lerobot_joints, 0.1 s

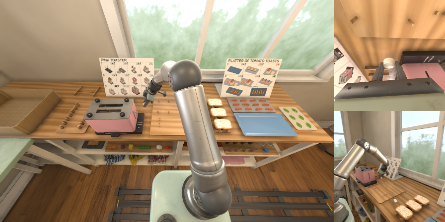R joints -20 41 0 89 39 50 78, 570 308 891, -5 49 -87, -99 -11 0, 30. Torso joints 474. Base. Camera 10 150 1480, 64 0 -77, 0 -100 0
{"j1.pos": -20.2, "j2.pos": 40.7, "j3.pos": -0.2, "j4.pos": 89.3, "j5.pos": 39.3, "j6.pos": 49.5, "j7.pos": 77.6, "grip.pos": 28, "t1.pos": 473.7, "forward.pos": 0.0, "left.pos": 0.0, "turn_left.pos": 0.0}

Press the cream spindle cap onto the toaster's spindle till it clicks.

{"j1.pos": -20.5, "j2.pos": 31.6, "j3.pos": -0.2, "j4.pos": 103.1, "j5.pos": 42.5, "j6.pos": 42.6, "j7.pos": 79.0, "grip.pos": 0, "t1.pos": 473.6, "forward.pos": 0.1, "left.pos": 0.2, "turn_left.pos": 0.0}
